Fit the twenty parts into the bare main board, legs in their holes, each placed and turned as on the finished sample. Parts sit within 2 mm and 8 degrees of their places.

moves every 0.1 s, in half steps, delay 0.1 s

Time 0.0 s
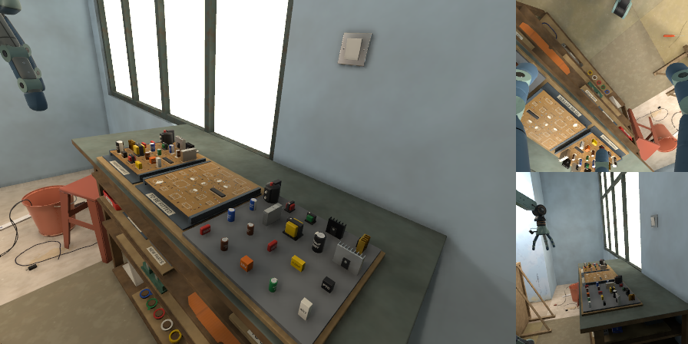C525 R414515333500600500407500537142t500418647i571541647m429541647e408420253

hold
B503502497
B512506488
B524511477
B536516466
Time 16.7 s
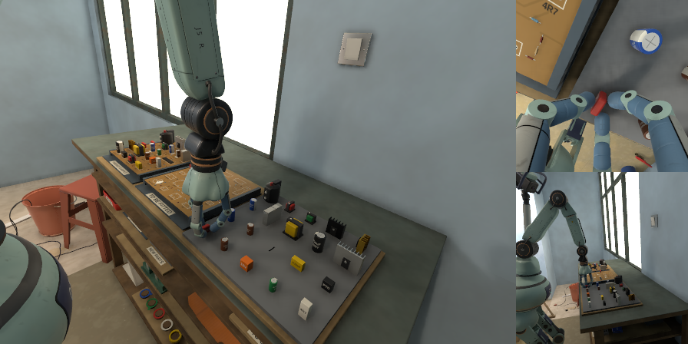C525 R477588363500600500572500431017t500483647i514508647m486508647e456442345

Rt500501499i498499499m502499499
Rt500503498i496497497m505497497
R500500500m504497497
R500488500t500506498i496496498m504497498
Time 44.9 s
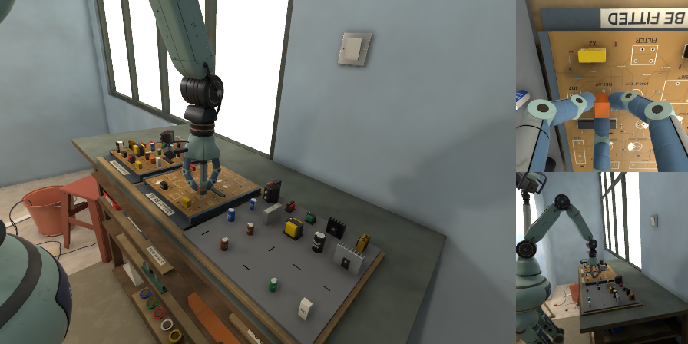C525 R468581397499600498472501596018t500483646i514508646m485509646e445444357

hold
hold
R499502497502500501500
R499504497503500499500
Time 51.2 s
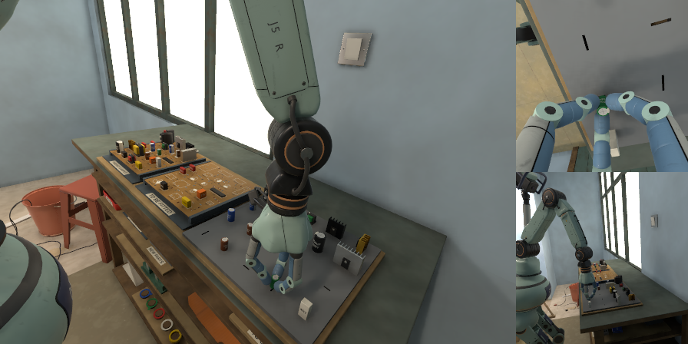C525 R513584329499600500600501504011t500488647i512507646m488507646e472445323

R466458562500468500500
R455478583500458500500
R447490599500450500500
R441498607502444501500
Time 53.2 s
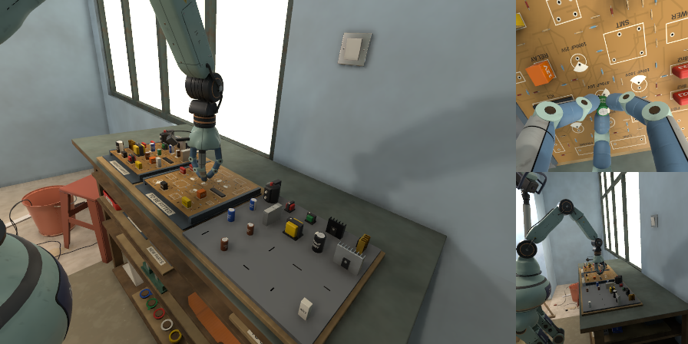C525 R466581416500600500497500600011t500488647i512507646m488507646e443451365

hold
R501502496505500496500
R499504494509500494500
R499506497
R501508498
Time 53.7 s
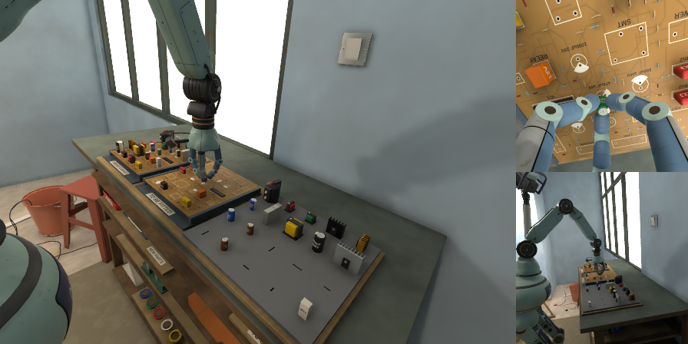C525 R466581415502600503497497600011t500488647i512507646m488507646e443450364

R500508500
R500508500
R500508500
R500508500
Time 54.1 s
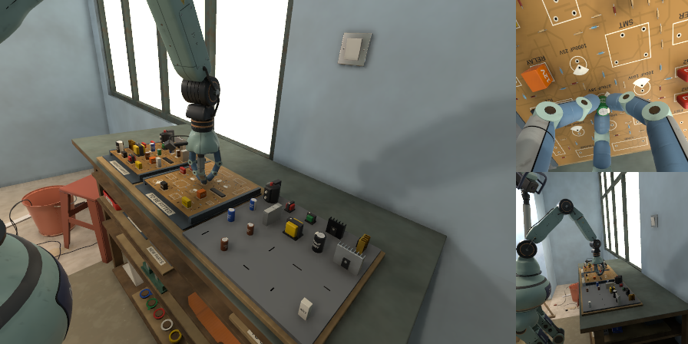C525 R466583415502600504497496600011t500488647i512507646m488507646e443450365

hold
R500500500
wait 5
Rt500502499i498498499
Rt500501499i499499499m501499499
Rt500499500i501500500m499500500
Rt500497500i502502500m497502500
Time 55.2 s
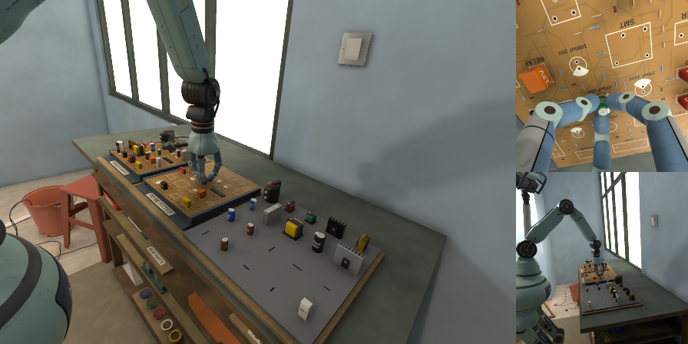C525 R466584415502600504497496600012t500488646i512507646m487507646e443451365

R500500500t500495500i504503500m496503500
Rt500485500i512507500m488507500
Rt500487500i510505500m491505500
Rt500491500
hold
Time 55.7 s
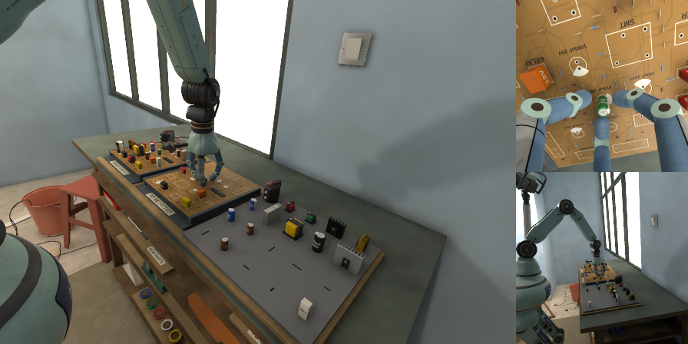C525 R466584415502600504497496600033t500475647i521512646m478512646e443451365

hold
hold
R504490498
R511476495500502500500
R530454487500504500500
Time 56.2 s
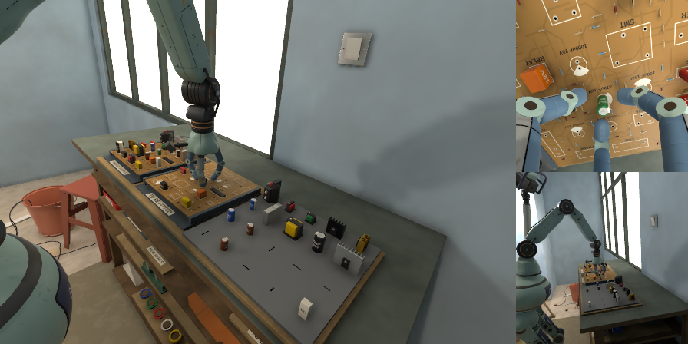C525 R466583415502600504497496600038t500473647i524513646m476514646e443450365

R554434476500506500500
R584434464499508502500
R608448456497510501500
R619470451497512501500
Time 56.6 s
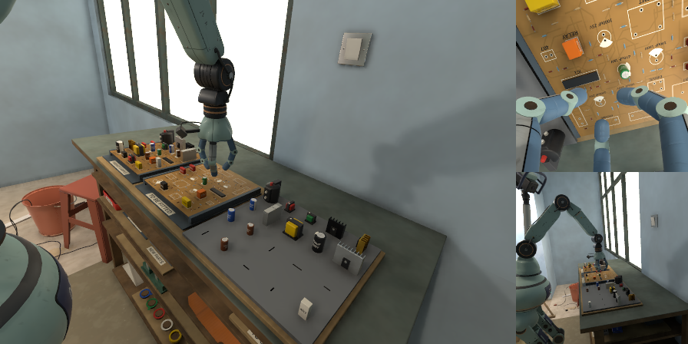C525 R477571410502600504502496600038t500473647i524513646m476513646e446444356

R622488449497512501500
R623498447497512501500
R621502448497512501500
R621512448497512501500
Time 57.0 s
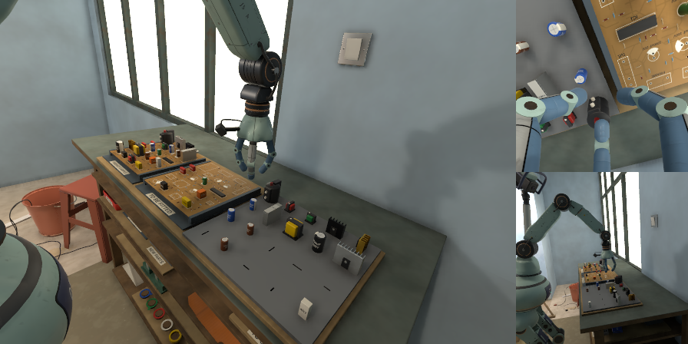C525 R504567399501600502511498599038t500473647i524513646m476513646e457447351

R620526450497512501500
R613546452497510501500
R598564457498510499500
R573560469499508497500
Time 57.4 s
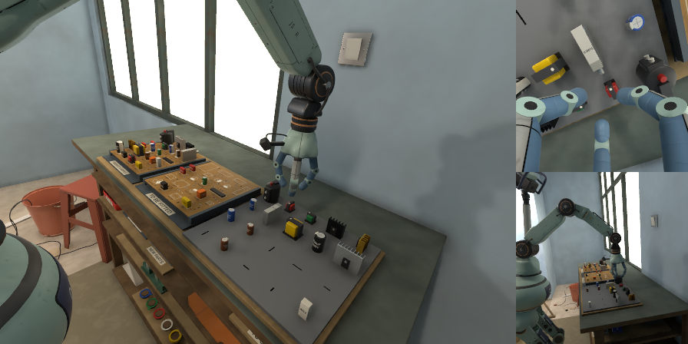C525 R530572388499600500519500598038t500473647i524513646m476514646e472458348

R545542482499504497500
R522522493
hold
R500502500500500500500
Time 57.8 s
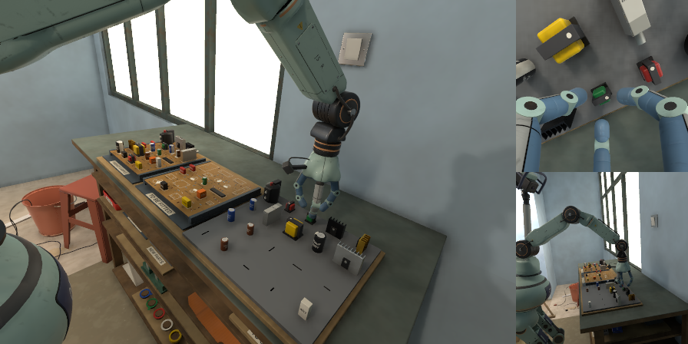C525 R541582383500600500523500597038t500473647i524513646m476513646e480468347

R497500501
Rt500504500i497499500m503499500
R499510502500502500500i496498500m504498500
R499522502t500501500i499499500m501499500
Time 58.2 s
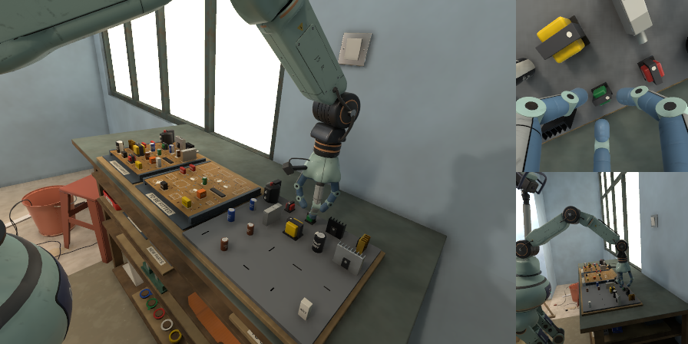C525 R541582383500600500523500597036t500475647i523513646m477513646e480468347

R498526499t500501500i498499500m502499500
R500522500t500501500
R500514500
Rt500502500
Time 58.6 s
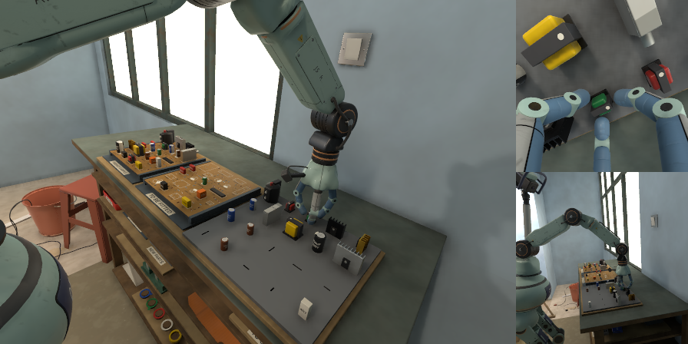C525 R541587383500600500524500597031t500476647i520512646m480512646e481471348

Rt500501500
hold
Rt500503500i498498500m502498500
Rt500505500i496498500m504498500
Rt500505500i496498500m504498500
Rt500505500i496498500m504498500
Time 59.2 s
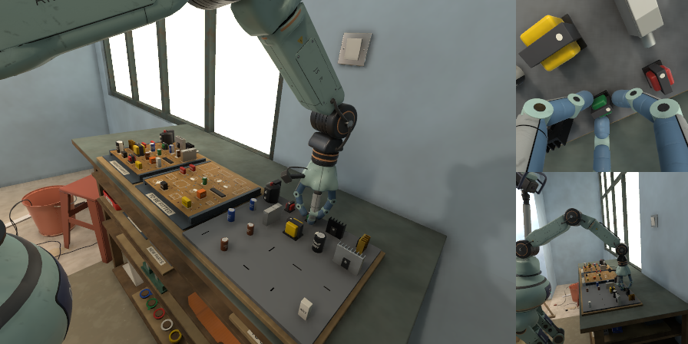C525 R541587383500600500524500597024t500481647i518510646m482510646e481472348

Rt500499500i496498500m499500500
Rt500502499i499499499m502499499
Rt500505497i496497497m505497497
R500492500t500505498i497498498m505497498
R497476501
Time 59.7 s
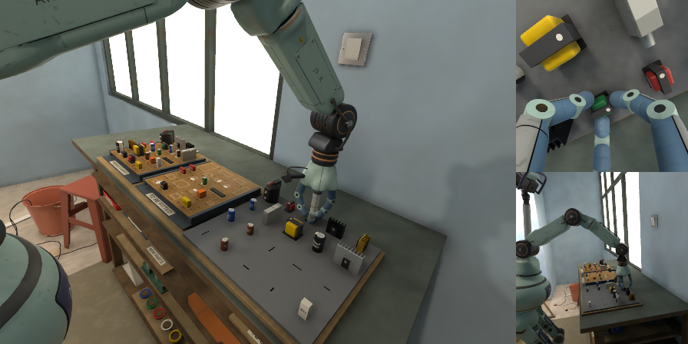C525 R541587383500600500524500597022t500482647i516509646m483510646e481471348

R485450509
R470428521
R443424539
R417434553
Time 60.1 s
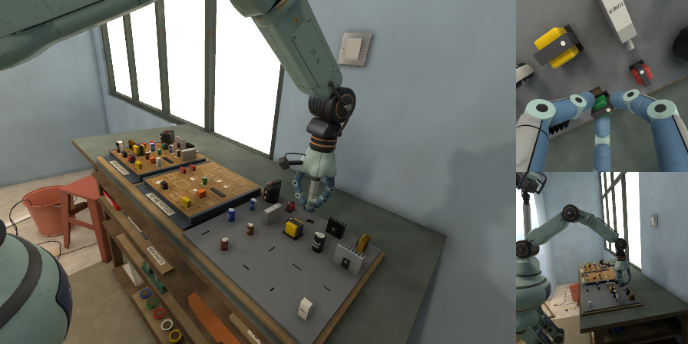C525 R538577385500600500524500597021t500482646i516509646m483510646e477464347

R400456564
R393478571
R390494571
R390500571i496498499m505496498
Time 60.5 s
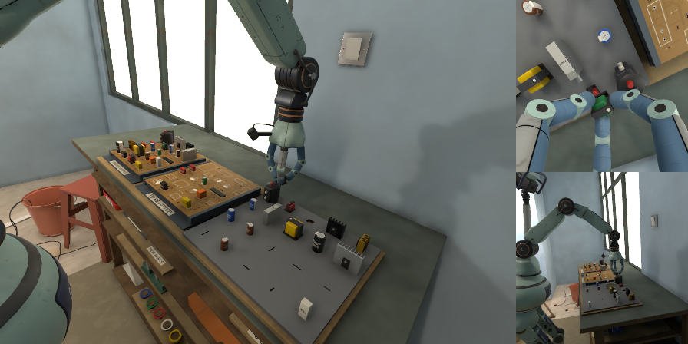C525 R517567398500600500524500597021t500482646i516509646m483510646e464453352

R388500572
R390500571
R390508571m504496498
R390522571
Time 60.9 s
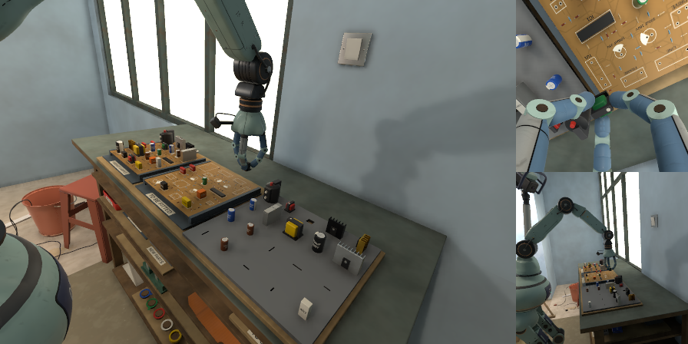C525 R493567414500600499524501597021t500482646i516509646m483510646e452450359

R399542565
R411560559
R435556544
R458540527502498501500
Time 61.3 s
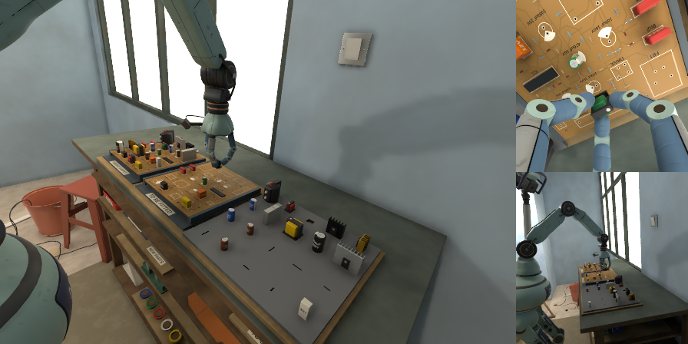C525 R471575428500600499524501597021t500482647i515509646m483510646e444455369

R481520511
hold
R500500500
hold
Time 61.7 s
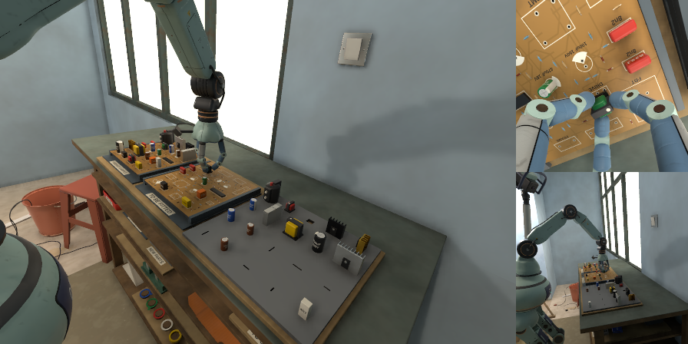C525 R465581432500600499523500597021t500482647i515509646m483510646e442458373

hold
R500502500502502501500
R500504500
R501506498
R501508498
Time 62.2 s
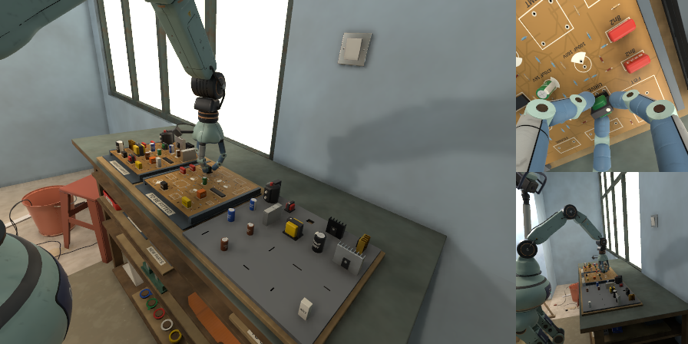C525 R465582432499600500524500597021t500482647i515509646m483510646e443459373

R500508500
R500506500
R500506500
R500506500
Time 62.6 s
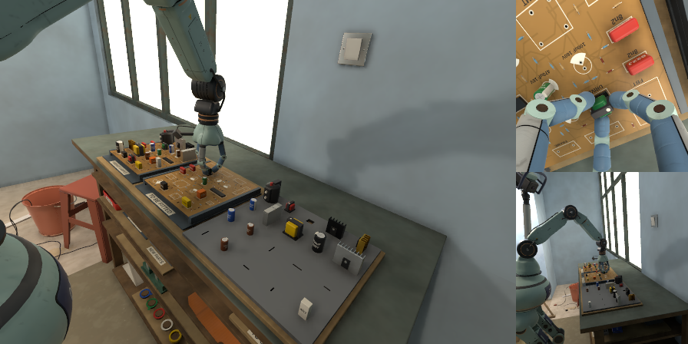C525 R465583432499600500524500597021t500482647i515509646m483510646e443459373

R500504500
hold
R500502500
hold
Ri497499498m504497498
Rt500501499i499499499m502499499
Rt500499500i501500500m499500500
Rt500497500i503501500m497501500
Rt500495500i504503500m496502500
Rt500492500i507504500m493504500
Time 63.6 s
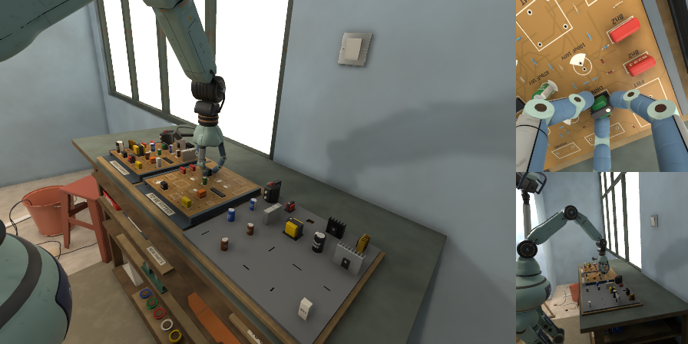C525 R465584432499600500524500597023t500481647i517509646m482510646e443460373

Rm496503500
hold
Rt500499500
R502490501
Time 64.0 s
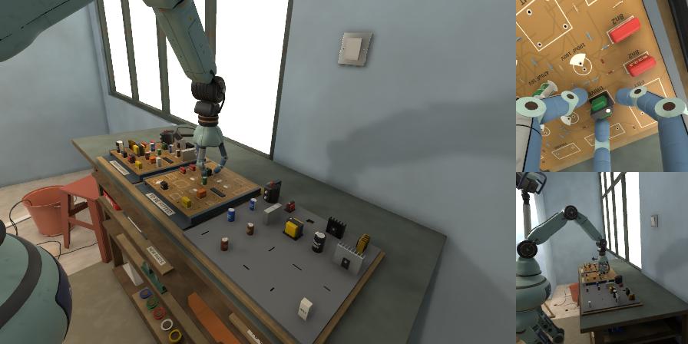C525 R465584432499600500524500597037t500473647i523513646m477514646e443460373

R504476498500502500500
R517454489500508500500
R532438480500516500500
R555442467500526500500
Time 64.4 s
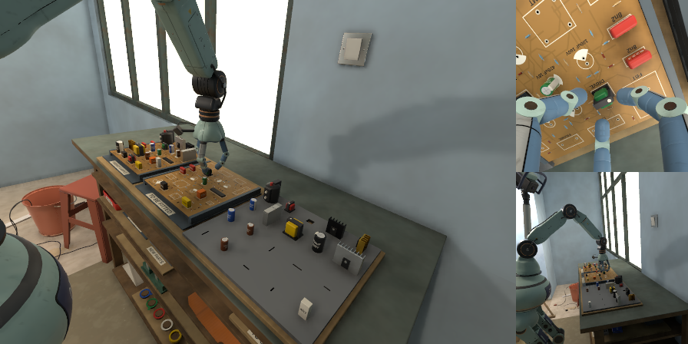C525 R467579431500600500526500596038t500473647i523513646m477514646e443457371

R575458456500534500500
R589478449500542500500
R595492443497546501500
R598500442497546501500
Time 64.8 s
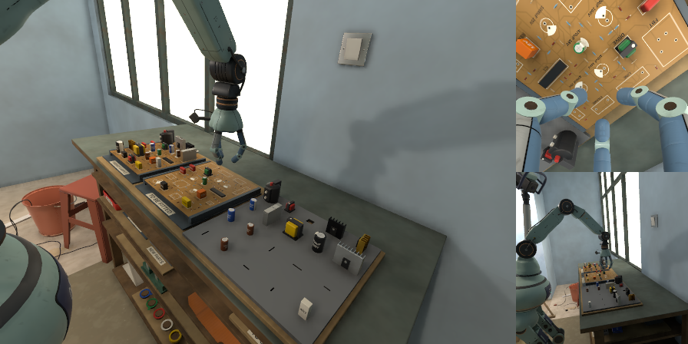C525 R482569422500600501550499587038t500473647i523513646m477514646e448451363

R601502442498546499500
R601500442498546499500
R599500441500548500500
R595506443501546498500
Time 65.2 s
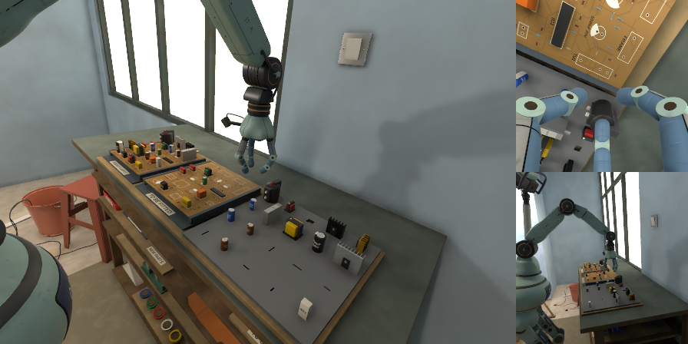C525 R504569409499600500576501564038t500473647i523513646m477514646e458453357

R591516445498544499500
R577534455498536499500
R558554466498526499500
R536552478499516497500
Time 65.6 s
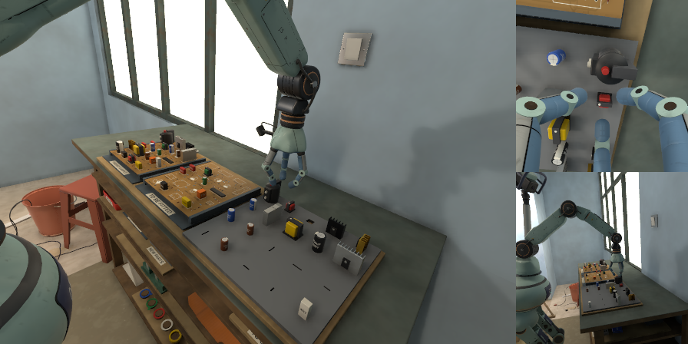C525 R523573398499600500593501537038t500473647i523513646m477514646e469459353

R518538490501508498500
R507520497
hold
hold
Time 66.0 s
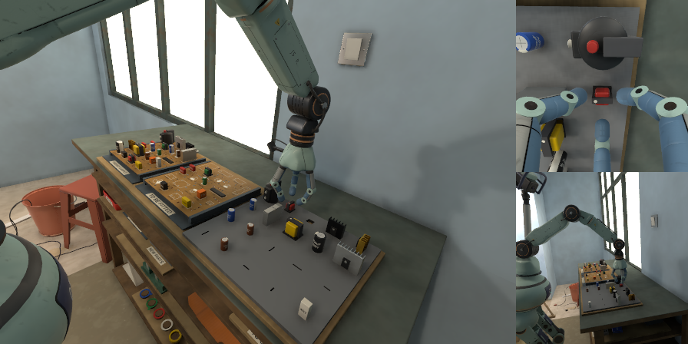C525 R529581394499600500596501529038t500473647i523513646m477514646e474465353

R499512502498502499500t500504500i497499500m502498500
R499524502t500505500i496498500m504497500
R499526502500500500500
R500520500t500501500i498499500m502499500
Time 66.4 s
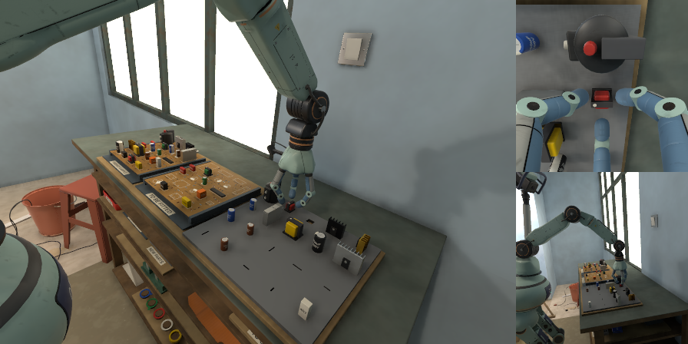C525 R529584395500600499596500528033t500476647i522513646m478512646e474467354

R500512500i501500500
Rt500501500i499500500
Rt500501500
hold
